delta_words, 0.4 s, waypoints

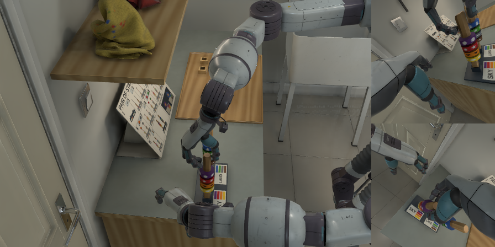R 30 986 910, 34 94 2, -94 34 -1, 37, tips 21 29 153, 34 87 155, 9 86 154. L -71 1080 757, -15 97 20, 57 25 -78, 119, tips 22 14 152, 30 -130 154, 6 -130 154. Base. Camera 1225, -3 67 74, 100 4 0

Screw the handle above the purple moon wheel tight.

R near 2 tipnear 1 ccw 35 close 1t500500500i500501500m500500500 L right 0m500500500 B500500500
